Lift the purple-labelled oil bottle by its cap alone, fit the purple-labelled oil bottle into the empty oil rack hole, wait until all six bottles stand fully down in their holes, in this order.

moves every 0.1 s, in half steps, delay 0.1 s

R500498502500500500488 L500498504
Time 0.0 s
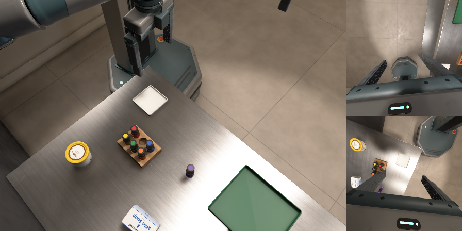C561 R485651377500600500555500583128e404602360 L581632417500600500445500416128e596576500

R502500494498502498500
R509506480494508498489
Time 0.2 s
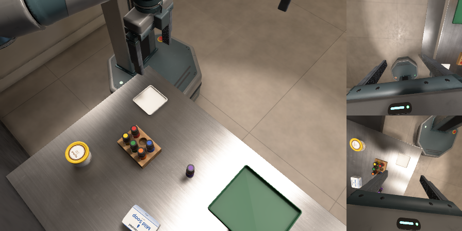C561 R485651377500600500555500583116e404602360 L581632417500600500445500416128e596576500

R521514453488516493500e502520494
R532522426483524489488e506528492 L498498502
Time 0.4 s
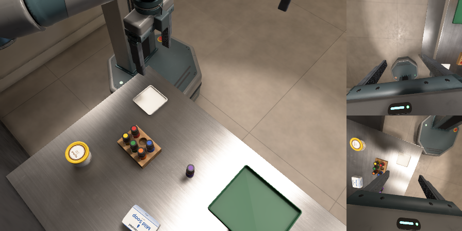C561 R486652375501600499557500582105e404602360 L581632417500600500445500416128e596576500

R541530402479532485500e506524494
R546534388475536483489e508518494
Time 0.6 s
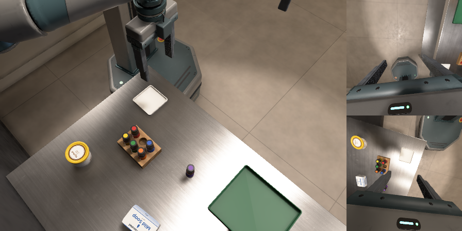C561 R489654368504600494563503578093e404604359 L581632417500600500445500416128e596576500

R549534380473538483500e510508495
R549536380471538482488
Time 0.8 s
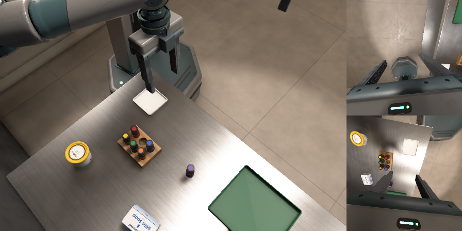C561 R493657358507599486571504570082e405606359 L581632417500600500445500416128e595576500

R549540380471538482500
R548544382471538480488
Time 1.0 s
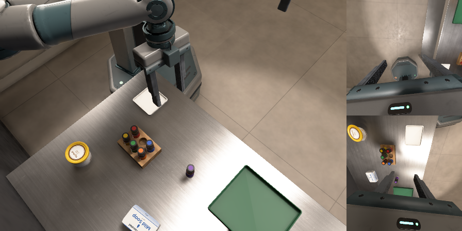C561 R497661348509597478579506561070e406606358 L581632417500600500445500416128e595577500

R546550384471538480500e527512487 L500498504
R544556388471538480488e533510486
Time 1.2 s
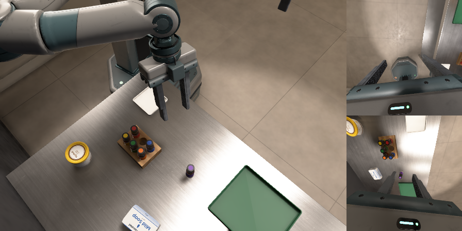C561 R501665338511595469586506551058e408607358 L581632417500600500445500416128e595577500

R540562396471538480500e541510484
R537566404473536483500e543514482
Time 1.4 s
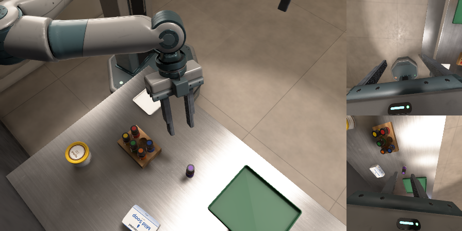C561 R505671326512590459592505538046e412608356 L581632417500600500445500416128e595577500

R532564420475532483500e547522483
R526560435479528485500e545522484
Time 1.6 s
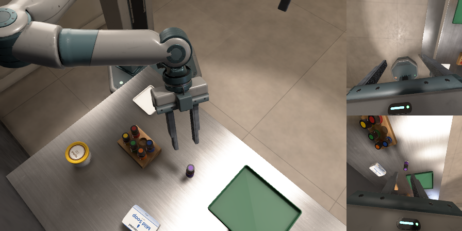C561 R507676320511587453595504530046e414608355 L581632417500600500445500416128e596576500

R519548453485520489500e537516488
R512534469488512493500e528506492
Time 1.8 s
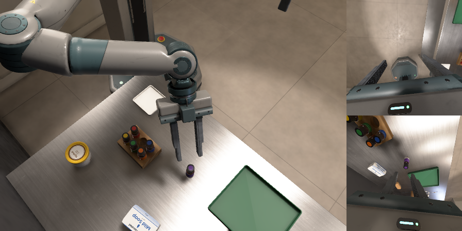C561 R510681314511584447598502522046e418610354 L581632417500600500445500416128e596576500

R507520484
hold
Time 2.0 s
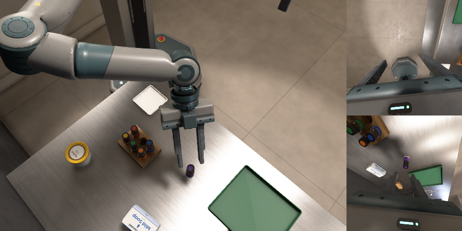C561 R511684312510582444598501519046e420611353 L581632417500600500445500416128e596576500

hold
R500498502500500498500
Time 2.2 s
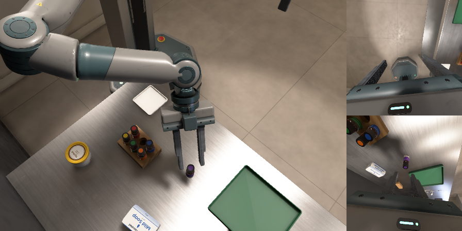C561 R511685311510582443598501519046e421611353 L581632417500600500445500416128e596576500

hold
hold
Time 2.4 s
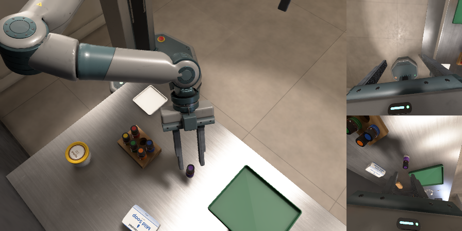C561 R511685311510582444598500519046e421611353 L581632417500600500445500416128e596576500

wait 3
R500496504
R500494506
hold
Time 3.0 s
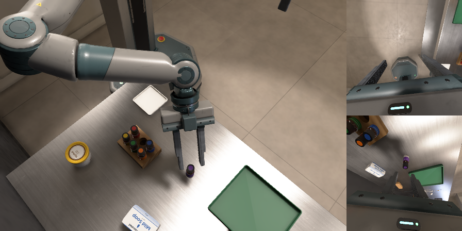C561 R511685311511582444598500519046e421611353 L581632417500600500445500416128e596576500

hold
hold
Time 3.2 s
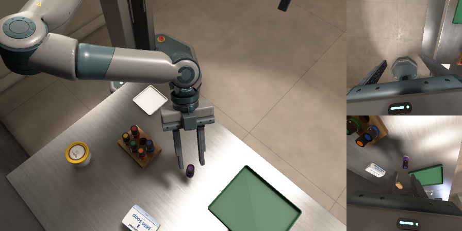C561 R511685311511582444598500519046e421611353 L581632417500600500445500416128e596576500

R500506502500500500494
R500514502
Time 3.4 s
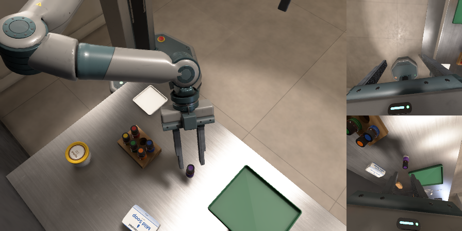C561 R511685311511582444598500519046e421611353 L581632417500600500445500416128e596576500

R500528502
R500534502
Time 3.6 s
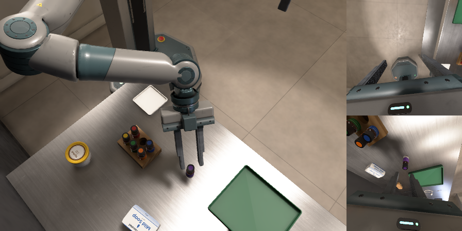C561 R511687311511582444598500519040e421611353 L581632417500600500445500416128e596576500

R500536502
R500530502
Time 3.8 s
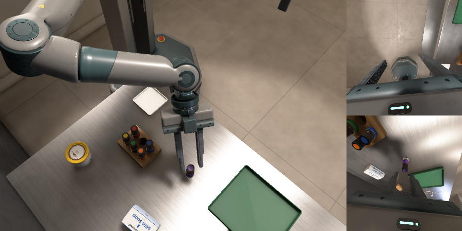C561 R511690311511582444598500518040e422612352 L581632417500600500445500416128e596576500

R500520502
R498512502
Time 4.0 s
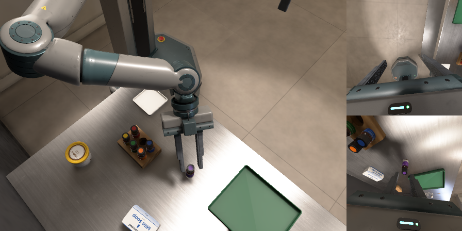C561 R511693311511582444598500518040e422613352 L581632417500600500445500416128e596576500

R498506502
hold
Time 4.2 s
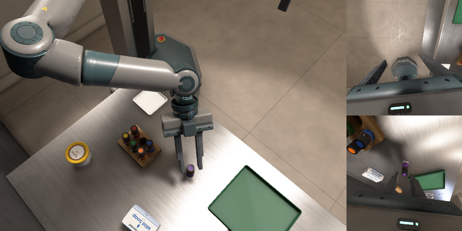C561 R511694311511582444598500518040e422613352 L581632417500600500445500416128e596576500

hold
hold
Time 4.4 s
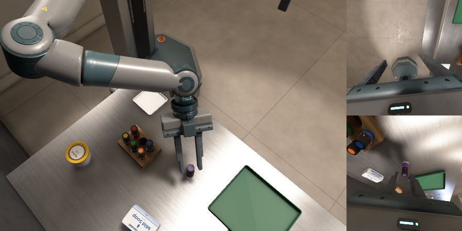C561 R511694311511582444598500519040e422613352 L581632417500600500445500416128e596576500

R500496502500500500460
hold
hold
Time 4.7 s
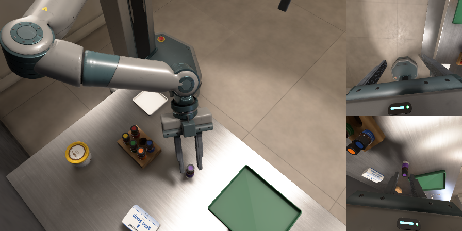C561 R511694311511582444598500519026e422613352 L581632417500600500445500416128e596576500

hold
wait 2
R500486504
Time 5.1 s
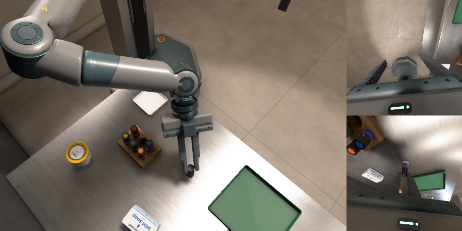C561 R511694311511582444598500519021e422613352 L581632417500600500445500416128e596576500

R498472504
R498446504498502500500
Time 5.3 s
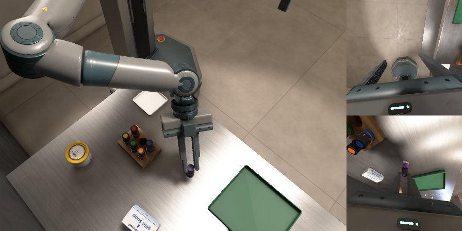C561 R511693311511582444598500519021e422613352 L581632417500600500445500416128e596576500

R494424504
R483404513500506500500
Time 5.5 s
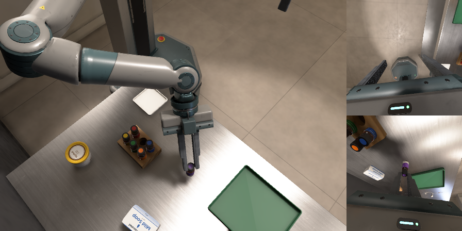C561 R511689311511582444598500518021e422613352 L581632417500600500445500416128e596576500

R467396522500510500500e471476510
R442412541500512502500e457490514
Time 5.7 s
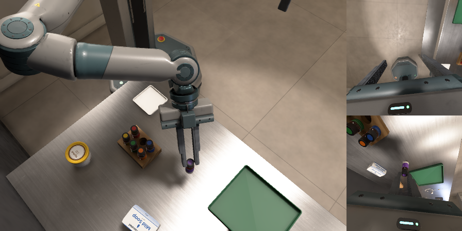C561 R509681312510582443599500517022e420612353 L581632417500600500445500416128e596576500

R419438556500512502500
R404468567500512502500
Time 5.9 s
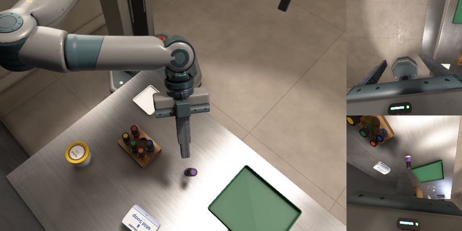C561 R503672317507582443599500513000e413611355 L581632417500600500445500416128e596576500

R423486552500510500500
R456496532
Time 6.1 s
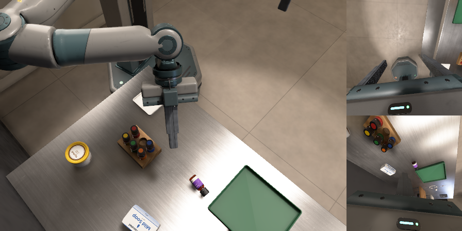C561 R497671321506582443599500510000e409612356 L581632417500600500445500416128e596576500

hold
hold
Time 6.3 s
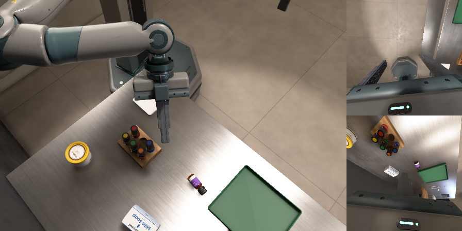C561 R493671323505582443600499509000e405614358 L581632417500600500445500416128e596576500

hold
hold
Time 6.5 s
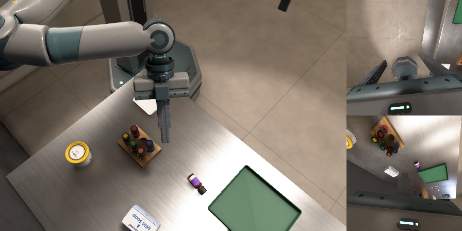C561 R494671323505582443600500509000e405614358 L581632417500600500445500416128e596576500

R500498502500502500534
R502500496500512496500
